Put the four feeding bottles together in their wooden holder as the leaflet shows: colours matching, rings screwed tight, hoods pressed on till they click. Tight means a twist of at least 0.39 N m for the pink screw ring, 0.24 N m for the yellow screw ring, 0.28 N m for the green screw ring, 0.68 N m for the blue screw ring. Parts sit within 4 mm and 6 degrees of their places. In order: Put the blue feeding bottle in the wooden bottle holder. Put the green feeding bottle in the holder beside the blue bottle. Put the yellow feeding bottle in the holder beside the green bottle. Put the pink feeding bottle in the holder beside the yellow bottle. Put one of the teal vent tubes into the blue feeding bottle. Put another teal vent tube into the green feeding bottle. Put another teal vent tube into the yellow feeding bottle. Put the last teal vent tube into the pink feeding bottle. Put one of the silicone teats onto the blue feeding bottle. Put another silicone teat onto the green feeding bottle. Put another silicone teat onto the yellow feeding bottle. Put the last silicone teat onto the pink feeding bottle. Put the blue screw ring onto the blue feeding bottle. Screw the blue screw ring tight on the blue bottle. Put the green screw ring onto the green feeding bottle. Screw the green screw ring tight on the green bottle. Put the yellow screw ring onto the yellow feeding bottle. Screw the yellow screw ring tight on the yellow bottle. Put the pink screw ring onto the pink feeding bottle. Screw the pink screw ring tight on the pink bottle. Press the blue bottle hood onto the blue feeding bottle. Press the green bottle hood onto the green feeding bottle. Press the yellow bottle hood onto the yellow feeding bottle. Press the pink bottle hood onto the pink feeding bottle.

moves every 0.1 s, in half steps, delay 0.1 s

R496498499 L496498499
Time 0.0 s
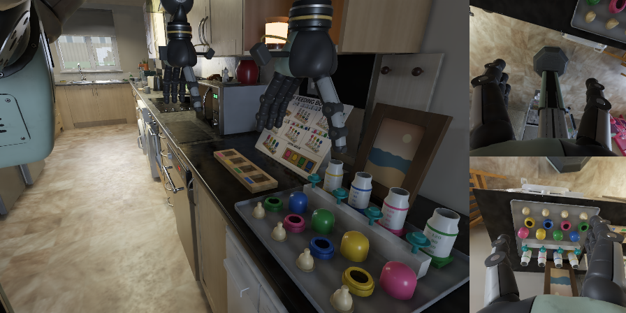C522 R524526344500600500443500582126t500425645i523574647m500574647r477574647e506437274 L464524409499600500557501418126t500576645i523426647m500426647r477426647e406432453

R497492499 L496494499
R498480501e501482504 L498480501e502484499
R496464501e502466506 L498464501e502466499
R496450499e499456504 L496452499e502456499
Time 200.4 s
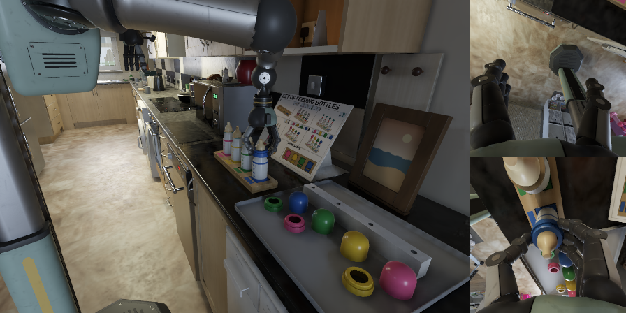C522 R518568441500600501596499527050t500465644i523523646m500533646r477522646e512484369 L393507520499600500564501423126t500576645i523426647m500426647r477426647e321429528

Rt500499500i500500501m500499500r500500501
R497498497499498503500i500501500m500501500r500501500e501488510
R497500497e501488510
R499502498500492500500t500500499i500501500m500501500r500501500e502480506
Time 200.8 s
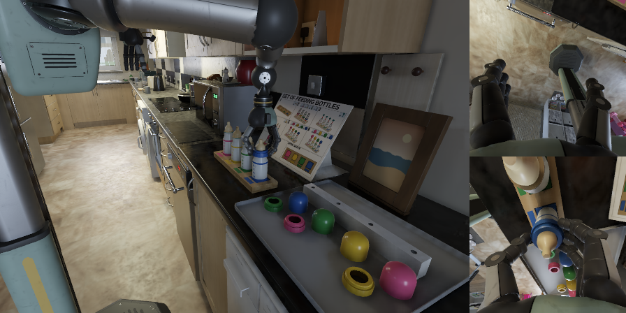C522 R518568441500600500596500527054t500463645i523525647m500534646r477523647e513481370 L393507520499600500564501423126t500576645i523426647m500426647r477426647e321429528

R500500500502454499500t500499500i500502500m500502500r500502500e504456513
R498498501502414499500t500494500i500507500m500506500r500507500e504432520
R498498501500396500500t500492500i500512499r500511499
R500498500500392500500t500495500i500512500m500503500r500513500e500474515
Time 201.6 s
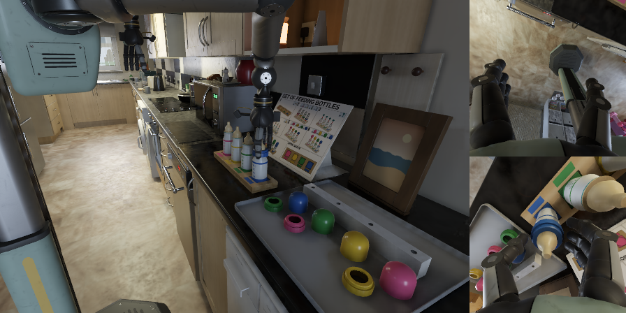C522 R518569441500600500503500600064t500458644i523538647m500539647r477537647e513466374 L393507520499600500564501423126t500576645i523426647m500426647r477426647e321429528

R496498499502390499500
R496498499502392499500
R497498499500392500500
R497498499500392500500e497480516
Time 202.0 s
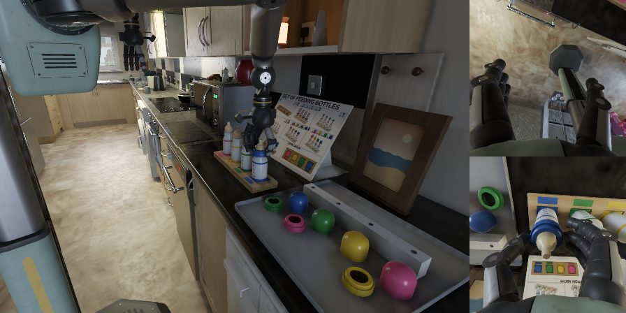C522 R517569442500600500429500570061t500460644i523538647m500538647r477538647e513463375 L393507520499600500564501423126t500576645i523426647m500426647r477426647e321429528

R497498497502390499500
R497498497502390499500
R499498496500392500500
R499498496500392500500e497494511
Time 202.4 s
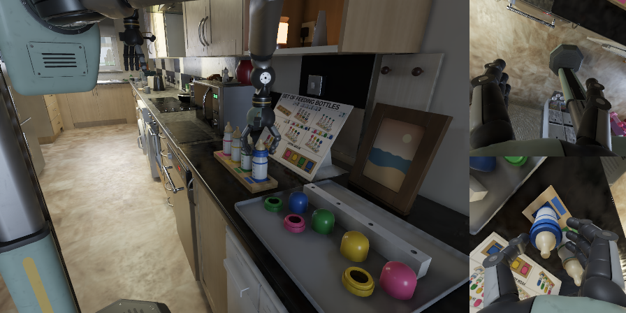C522 R517569441500600500400500495061t500460644i523538647m500538647r477538647e512459377 L393507520499600500564501423126t500576645i523426647m500426647r477426647e321429528

R499498496502392499500
R498500494502390499500e500502500
R501500496502392499500
R501500496500392500500e501504502
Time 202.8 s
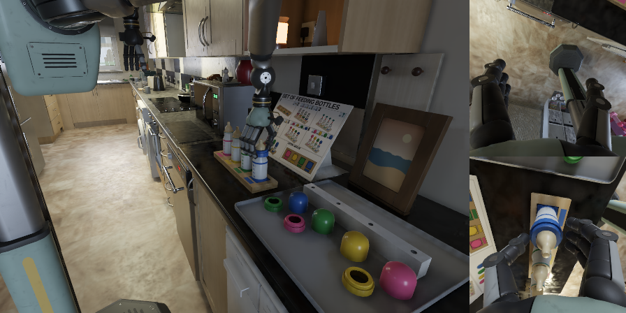C522 R517569441500600500436500423061t500460644i523538647m500538647r477538647e512458377 L393507520499600500564501423126t500576645i523426647m500426647r477426647e321429528

R499498496499390498500
R501498496502392499500e500498500
R501498497502392499500e501506497
R501498497502390499500e501508502
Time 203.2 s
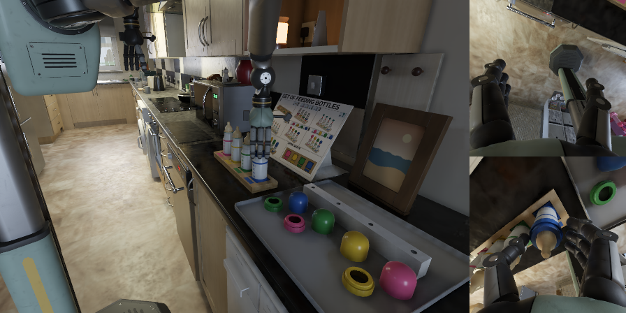C522 R517569440500600500513500401061t500460644i523538647m500538647r477538647e512458376 L393507520499600500564501423126t500576645i523426647m500426647r477426647e321429528

R499498498500390500500e501504502
R501498497500392500500e501504502
R501500497500392500500
R500500500502398499500
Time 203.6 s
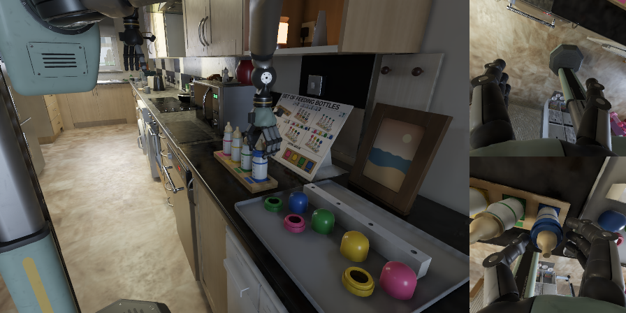C522 R518569440500600500582500442061t500460644i523538647m500538647r477538647e512458377 L393507520499600500564501423126t500576645i523426647m500426647r477426647e321429528

R499498498502436499500
R499496498500478500500
hold
hold
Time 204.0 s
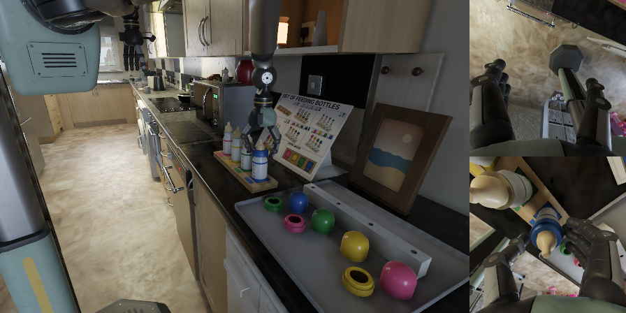C522 R518569441500600500598501479061t500460644i523538647m500538647r477538647e512456378 L393507520499600500564501423126t500576645i523426647m500426647r477426647e321429528

R497500499500502500500t500502500i500498500m500498500r500498500
Rt500505500i500495500m500495500r500495500
hold
R499498496t500505500i500495500m500495500r500495500
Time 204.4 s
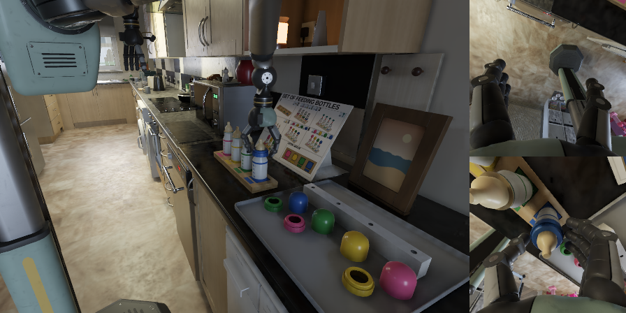C522 R518569441499600500597501478056t500462645i523535647m500536647r477535647e512457378 L393507520499600500564501423126t500576645i523426647m500426647r477426647e321429528

Rt500500501i500495500m500495500r500495500
Rt500499500i500495500m500499500r500495500
Ri500495500m500501500r500495500
Ri500495500m500501500r500495500
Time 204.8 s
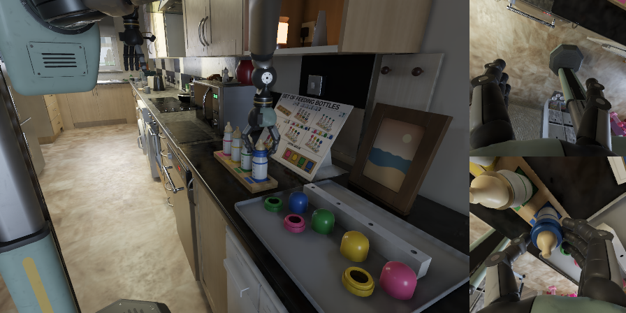C522 R518569441499600500597501478054t500462645i523530647m500534647r477530647e512456378 L393507520499600500564501423126t500576645i523426647m500426647r477426647e321429528

Ri500495500r500495500
Ri500495500r500495500
Ri500495500r500495500
Ri500499500r500495500
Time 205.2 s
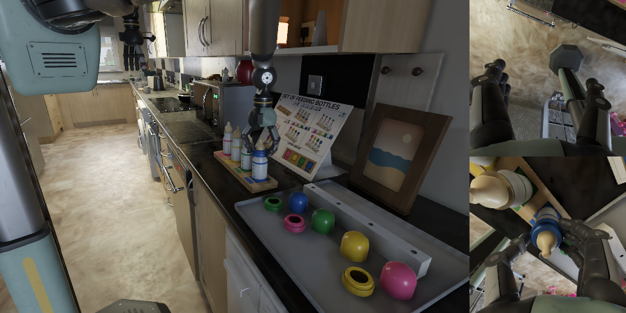C522 R518569441499600500597501478055t500462645i523525647m500535647r477524647e512456378 L393507520499600500564501423126t500576645i523426647m500426647r477426647e321429528

Ri500501500r500495500
R499498498500502500500i500499500r500499500
R497498499500514500500t500511498i500493498m500495499r500495498
R497500499500534500500t500521496i500488497m500489498r500490497
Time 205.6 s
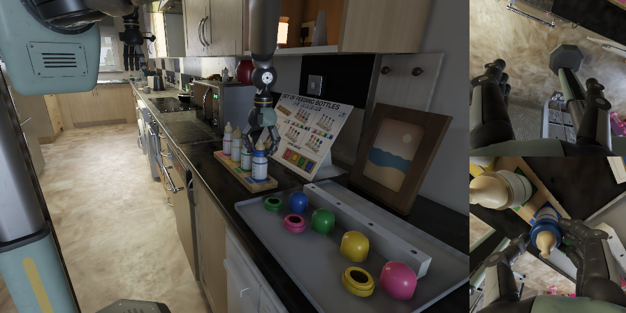C522 R518569441499600500596500473054t500462645i523524647m500534647r477522647e512457378 L393507520499600500564501423126t500576645i523426647m500426647r477426647e321429528

R497500497500564500500t500528492i500485495m500485497r500486495
R497498497500590500500r500486495
R496500495500600500500t500527492i500484495m500485497r500484495e503518495
R497502497500602500500
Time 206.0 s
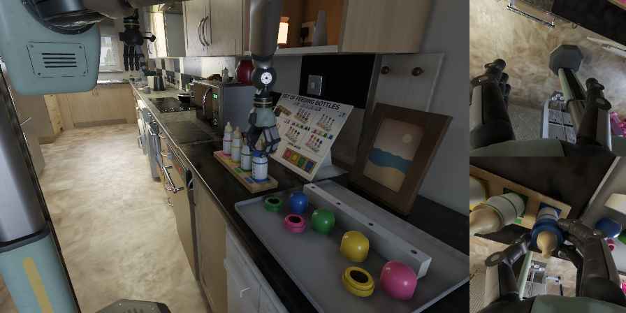C522 R517569441500600500564501423050t500465644i523524646m500532646r477521646e512460376 L393507520499600500564501423126t500576645i523426647m500426647r477426647e321429528

R497502497500604500500
R497502497498604501500
R497504497498604501500
R497506497498604501500
